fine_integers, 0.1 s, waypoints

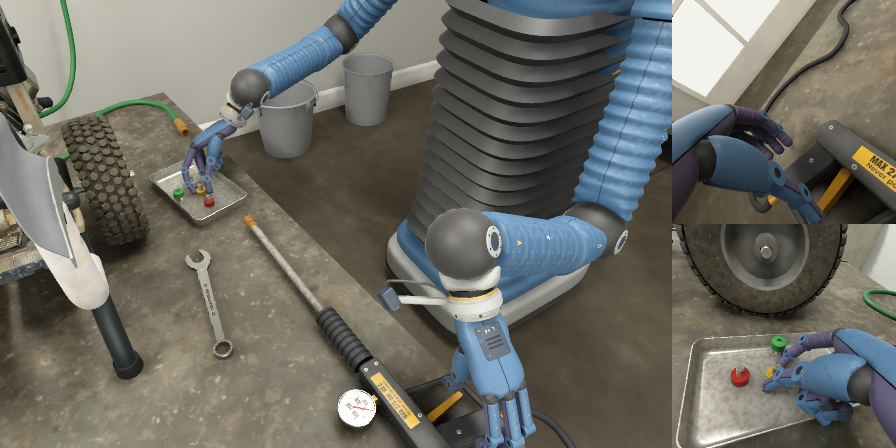R 745 -214 16, 21 46 -87, 91 -42 0, 0, tips 25 53 142, 24 87 142, 6 30 68, -8 29 61. L 638 493 64, 0 0 -100, -15 -99 0, 77, tips 15 4 142, 23 -88 142, 6 -88 142, -10 -88 137. Camera 945 675 676, -38 -64 -67, -86 51 -1
74520,-21362,1581,-23511,-14976,-6285,0,2467,5279,14171,2382,8696,14242,564,3044,6758,-826,2899,6089,63786,49255,6375,31315,-2328,4,7692,1495,422,14189,2289,-8753,14216,585,-8788,14205,-1042,-8825,13739

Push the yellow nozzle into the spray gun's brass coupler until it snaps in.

73738,-20109,5550,-24012,-15835,-5287,0,2468,5115,14259,2422,8324,14211,563,3021,6796,-823,2908,6090,63615,49153,6072,31317,-2333,6,7608,1506,407,14193,2292,-8771,14217,584,-8806,14208,-1046,-8782,13738
